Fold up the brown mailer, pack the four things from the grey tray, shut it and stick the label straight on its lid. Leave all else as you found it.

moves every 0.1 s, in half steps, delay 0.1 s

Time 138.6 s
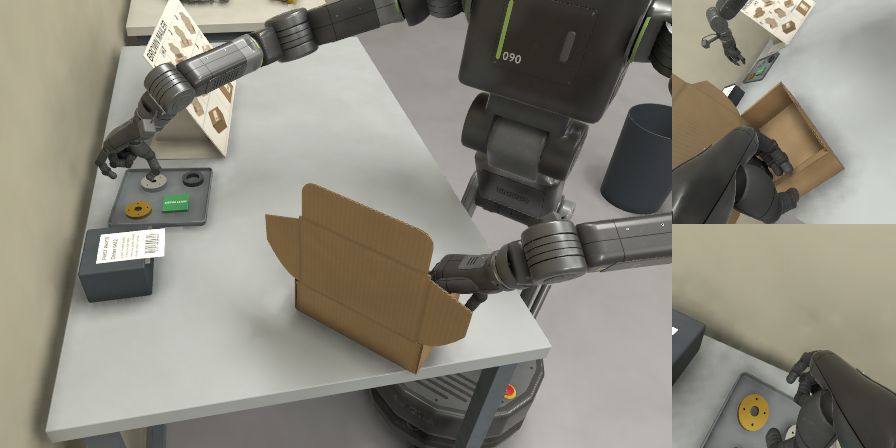C541 R404666472500600499400500501039t515510615i515584615m506544575r490540566l479539560e483611529 L556665392497600501584503446019t515471624i521440624m504434626r488434621l473432609e652608386

L511526496i500482504
R499500496 L511506496i500481504
L511490496498496494500i500482503
L511474496497490499500
L517462493498480501500i500507498e532472494
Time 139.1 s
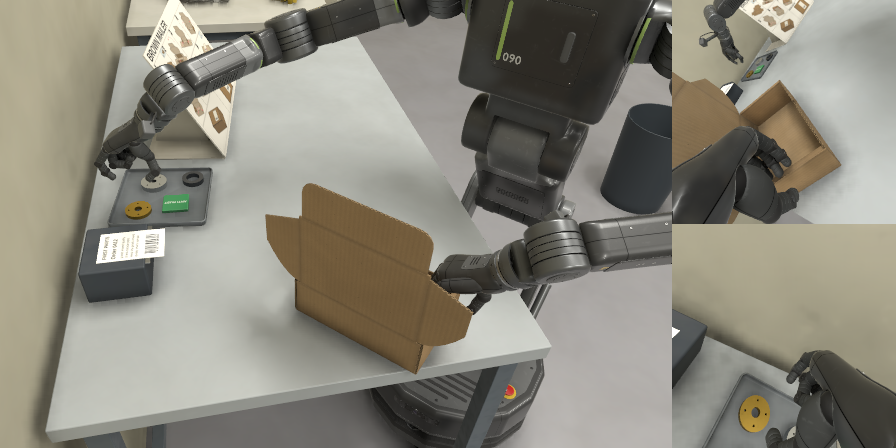C541 R404666471500600499400500501039t515510615i515584615m506544575r490540566l479539560e483611529 L558665391499600501584501446027t515471624i521424628m504435625r488434621l473432609e653607385

L525464492499470503500i500513497e545472495
L531474490501466504500i500512497
L532478488501464504500
L531478486501462504500
L534480487501462504500
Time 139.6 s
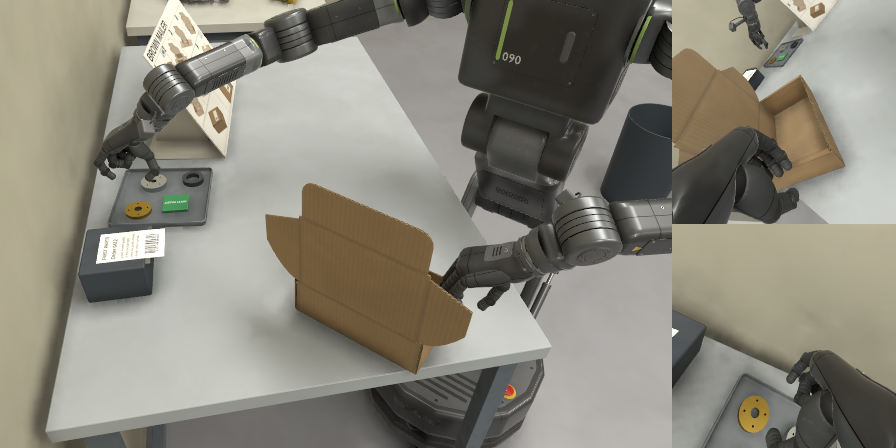C541 R404666471500600499400500501039t515510615i515584615m506544575r490540566l479539560e483611529 L563657388497600501595503468022t515471624i521434625m504435625r488434621l473432609e663602385

L544484485500464504500
L559488481500466504500
L579492478500466506500
L595496474500466506500
L604498470500466506500
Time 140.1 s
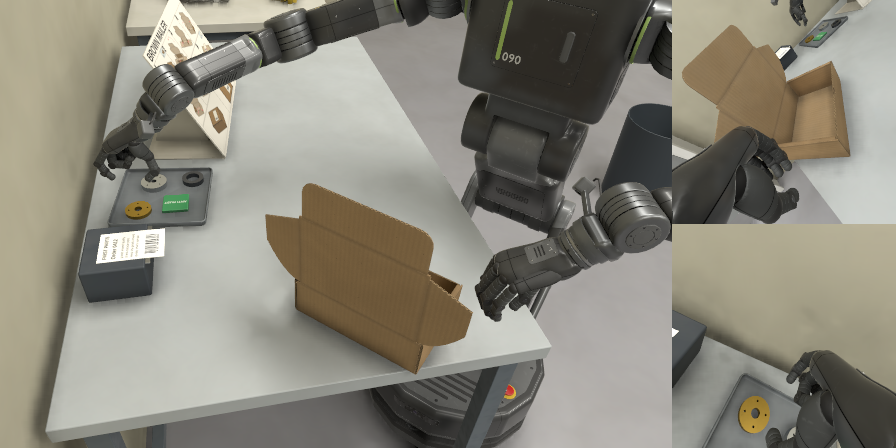C541 R403666471500600499400500501039t515510615i515584615m506544575r490540566l479539560e483611529 L575654384493600499600507499021t515471624i521435625m504435625r488434621l473432609e680598388

L602498471500468506500
L572500481501478504500
L533500491
hold
hold
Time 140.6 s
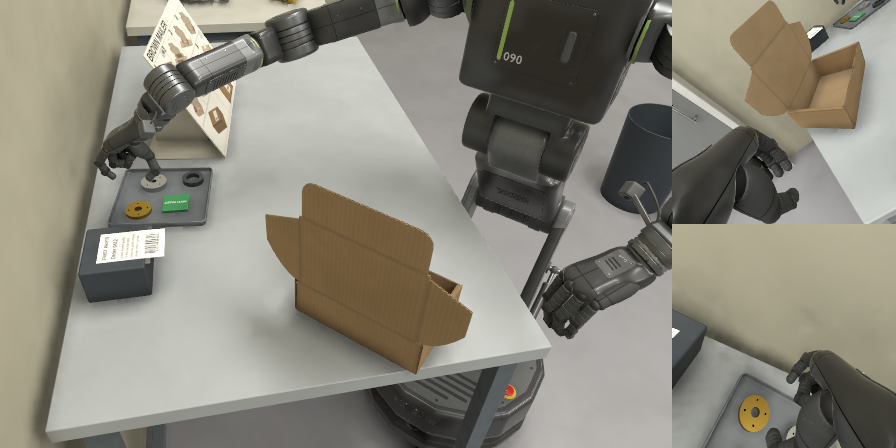C541 R404666471500600499400500501039t515510615i515584615m506544575r490540566l479539560e483611529 L594654378489599498597511521021t515471624i521435625m504435625r488434621l473432609e698594397

hold
R502526499
R502554499502500499500e505514481
R502570499
R497564499
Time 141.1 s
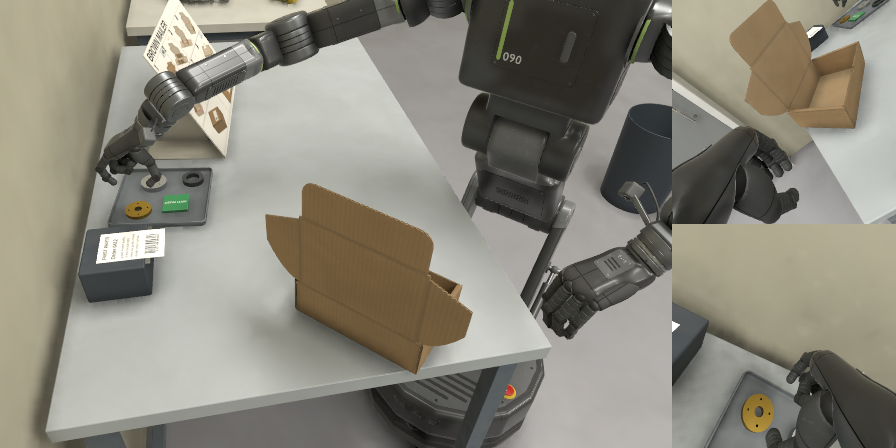C541 R404672471500600500400500501039t515510615i515584615m506544575r490540566l479539560e484612527 L594654378490599498597511521021t515471624i521435625m504435625r488434621l473432609e698594397

R500554500
R502542499
R503530501501502502500
R503526501t500503496i500497496
R501516502t501505493i501495493 L503498501
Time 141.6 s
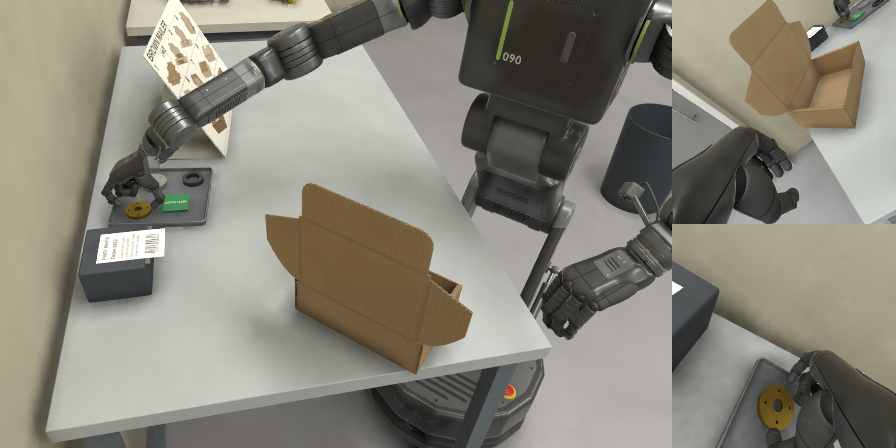C541 R403684471500600500400500501039t515510615i515584615m506544575r490540566l479539560e486616521 L594654378490599498597511521021t515471624i521435625m504435625r488434621l473432609e698594397

R501506502t501505493i501495493
R500502500t501502498i501496496
R502504499t500498503i501496499
R502506499t500499503i500500499
R503508501t500505497i500498499m500500499r500500499l500500499
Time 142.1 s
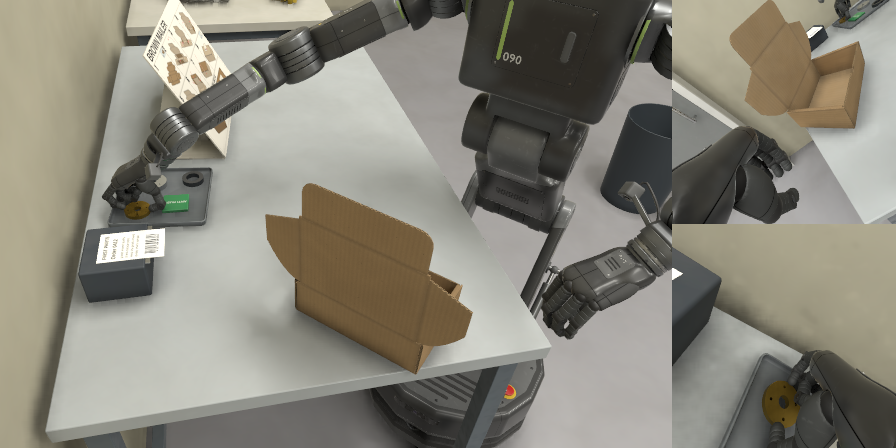C541 R403687471500600501400500501032t516514609i516577608m506544575r490540566l479539560e486618520 L594654378490599498597511521021t515471624i521435625m504435625r488434621l473432609e698594397

Rt501508496i500497499m500500497r500500497l501500497
Rt501507497
Ri500495500m500500497r500500497l501500497
Rm500500497r500500497l500500497
Rt500506498i501494499m500500497r500500497
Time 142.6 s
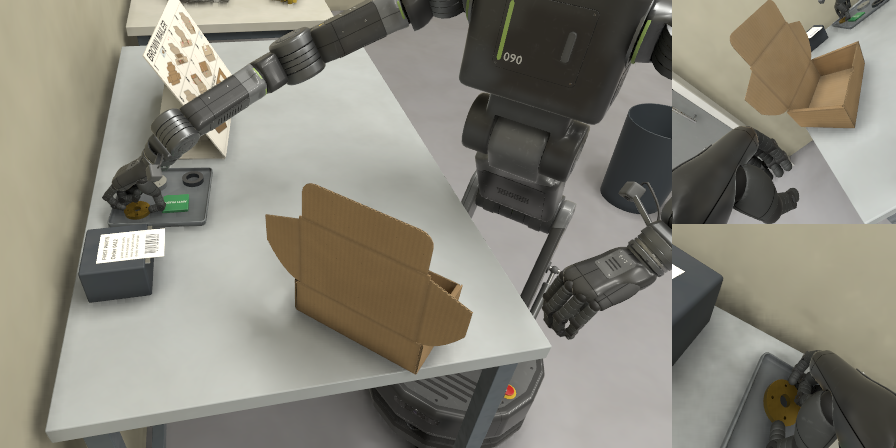C541 R403688471499600501400499501030t516516608i516578607m506544572r490540563l479539557e486618519 L594654378490599498597511521021t515471624i521435625m504435625r488434621l473432609e698594397

hold
R501498502t500507498i501492499m500500497r500500497l501501498
R501492502
R501488502i501492499m500500497r500501497l500501498
R501486502
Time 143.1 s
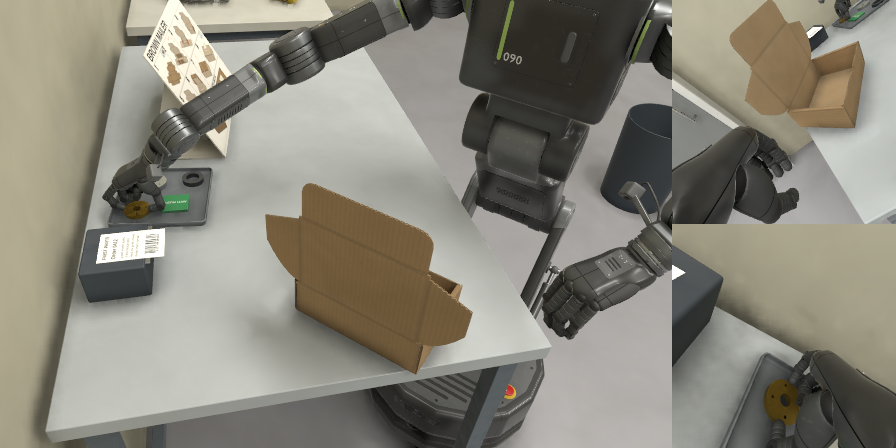C541 R403687471500600501400500501029t516517607i516579608m506544567r490540559l479540553e486618520 L594654378490599498597511521021t515471624i521435625m504435625r488434621l473432609e698594397

R500484500i501491498m500500497l500501498
R500480500m500501498r499501499
R502476499
R503474501
Rm500501499r500501499l500501500
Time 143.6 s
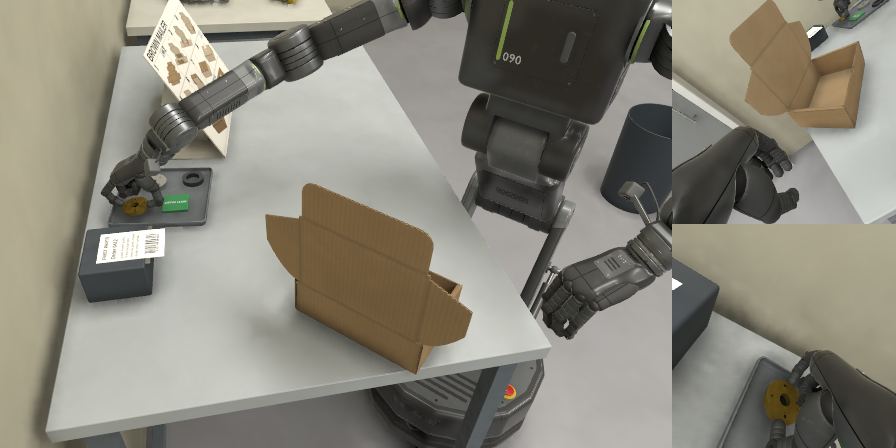C541 R403684471500600501400500501029t516517607i516579608m506544564r490541557l479541551e486617521 L594654378490599498597511521021t515471624i521435625m504435625r488434621l473432609e698594397

R501490502
hold
hold
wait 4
R503480501
R504464500
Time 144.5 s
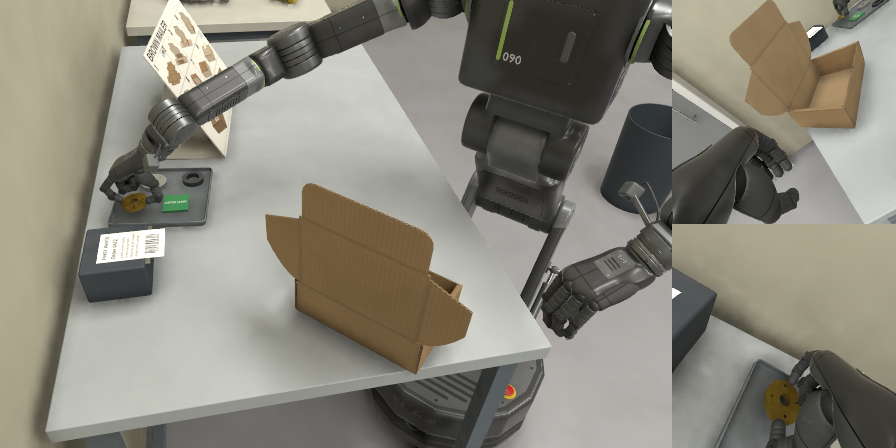C541 R403682471500600501400500501030t516517607i516579608m506545563r490542556l478542551e485616522 L594654378490599498597511521021t515471624i521435625m504435625r488434621l473432609e698594397

R523448493
R543444483
R558442478500498500500e494482539
R563446475500496500500e494480534
R575458471499490498500
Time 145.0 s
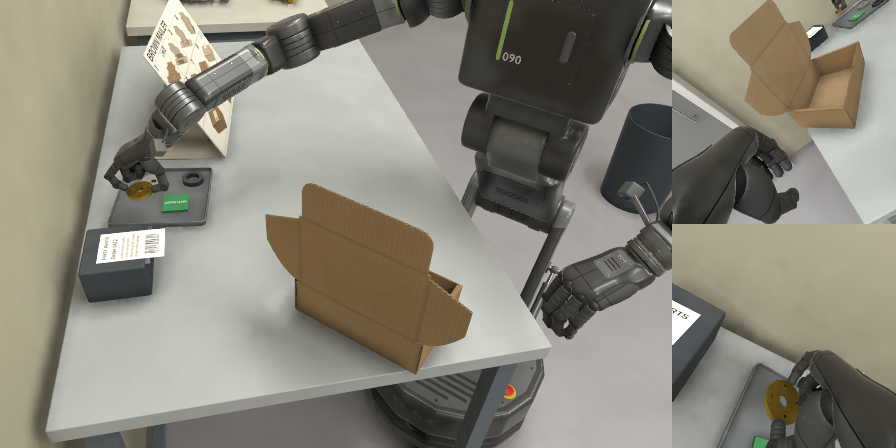C541 R410671468499600500400499501030t516517607i516579608m506545563r490542556l478542551e484613529 L594654378490599498597511521021t515471624i521435625m504435625r488434621l473432609e698594397

R585468465499482498500
R596478460499474498500t499505499i502491497r500501499
R604484458502468499500
R608488458502466499500
R607490456499466498500
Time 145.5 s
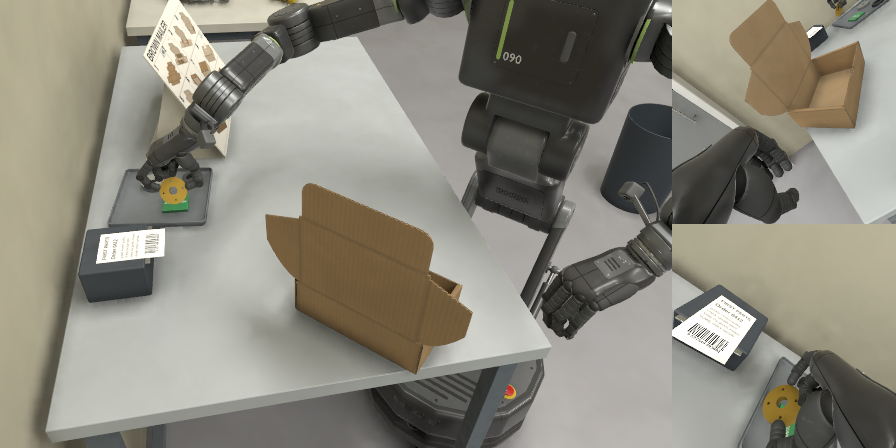C541 R431664459499600500401499485030t516517608i517577608m506545563r490543556l478542551e484611537 L594654378490599498597511521021t515471624i521435625m504435625r488434621l473432609e698594397

R607488456499466498500e500500506
R607490456499466498500e499502498
R606488457500468500500e501506491 Le499494498
R607490456499466498500e503510486
R606488457501468497500e503514480
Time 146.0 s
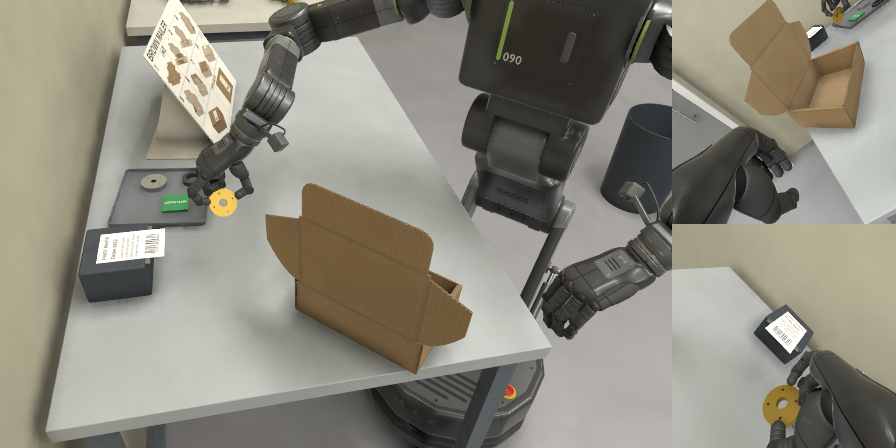C541 R457662448499600500410499457030t515516608i517577608m506545563r490543556l478542551e485612538 L594654378490599498597511521021t515471624i521435625m504435625r488434621l473432609e698594397

R604490458501468497500e504518471
R603492451500472500500e506522459
R601494446500476500500
R598496443500482500500
R597500441499484498500
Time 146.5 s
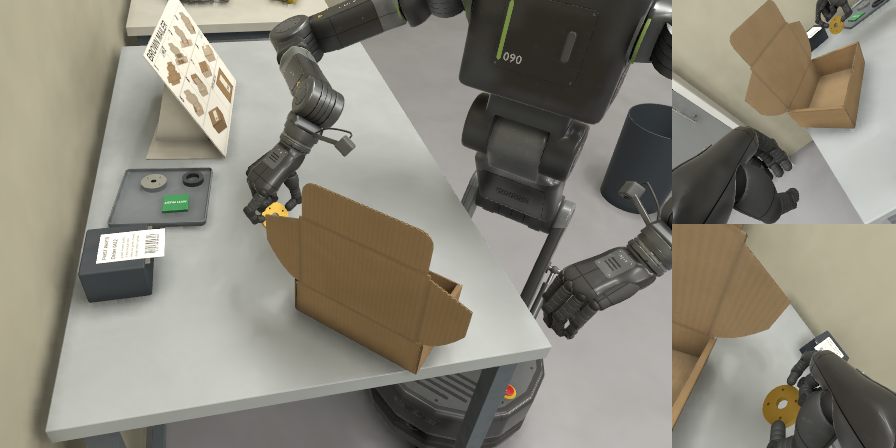C541 R483660436499600501423500436030t515516608i517577608m506545563r490543556l478542551e486617530 L594654378490599498597511521021t515471624i521435625m504435625r488434621l473432609e698593397

R594500438499486498500
R596500437500486500500
R594500438500488500500e529524416
R594500438500488500500e532520417
R594498438500486500500e537516419
